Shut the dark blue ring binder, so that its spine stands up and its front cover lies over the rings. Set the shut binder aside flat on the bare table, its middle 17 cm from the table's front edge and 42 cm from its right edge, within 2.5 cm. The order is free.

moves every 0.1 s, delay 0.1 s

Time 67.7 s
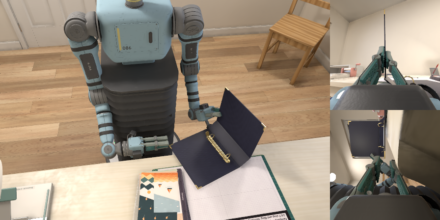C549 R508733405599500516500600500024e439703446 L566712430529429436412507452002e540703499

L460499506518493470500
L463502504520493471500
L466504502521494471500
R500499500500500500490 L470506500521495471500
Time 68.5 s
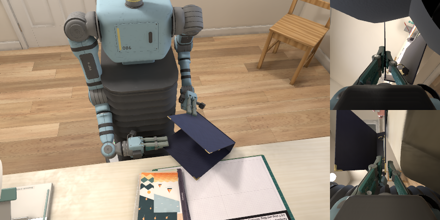C549 R508733405599500516500600500014e440703446 L536715431497470405468591473002e532689527

L493510496520500477500
L495509497517500480500
R500499500 L497506498512500486500
L498505499509501490510
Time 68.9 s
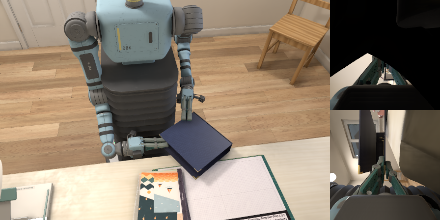C549 R508733405599500516500600500002e439703446 L532720428492502400502600502002e532683534

L499502500505501494500
hold
hold
L501500502
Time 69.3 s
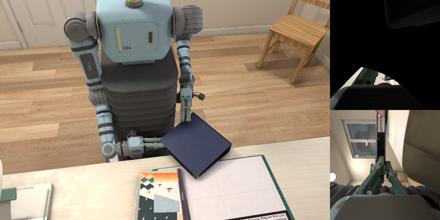C549 R508733405599500516500600500002e439703446 L532721428492512401512599510016e531681535

L501499513
L502497526
R499498500 L503496534
R499494500 L503496534500499500524
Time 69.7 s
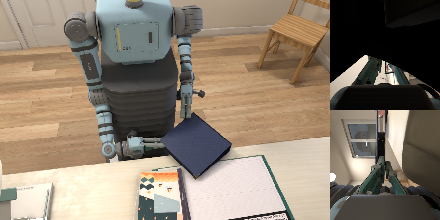C549 R508733405599500516500600500002e440703446 L532720434492512401512599511016e533677538

R497483500 L505497525
R496475500 L506498514
R498481501 L504499506
R500491501
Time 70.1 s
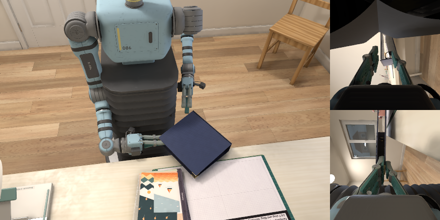C549 R507727404599503515497600500002e439704451 L535719445492512401512599511040e537669544

L500500500
hold
hold
hold
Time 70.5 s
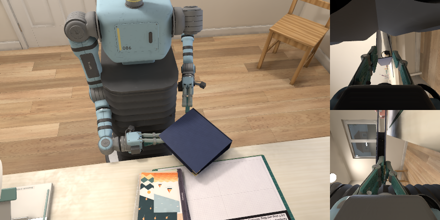C549 R507725405599501516499600500002e439704451 L535719446492512401512599511040e537668544

R489494498499502498500
R476490496499504498500
R465489494500506498500
R456488492500508498500
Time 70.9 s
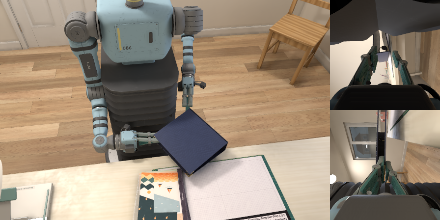C549 R500722403599501511499600499002e435705453 L535719446492512401512599511040e537668544

R450491490500509499500
R449494489500509499500
R449497487500510499500
R449499486500510499500
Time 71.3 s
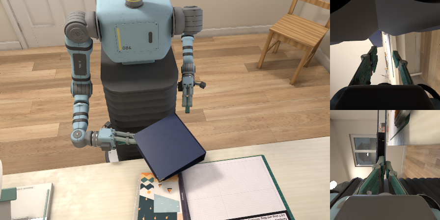C549 R478719398600501496499600500002e417705459 L535719446492512401512599511040e537668544

R448500486500510499500
R447501486500510499500
R448501486500510499500
R448503486500511499500
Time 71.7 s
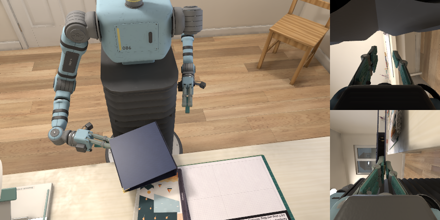C549 R455719392598501480499600500002e399700460 L535719446492512401512599511040e537668544

R449505485499511499500
R448506486499511499500
R452509487499510499500
R456512489499509499500
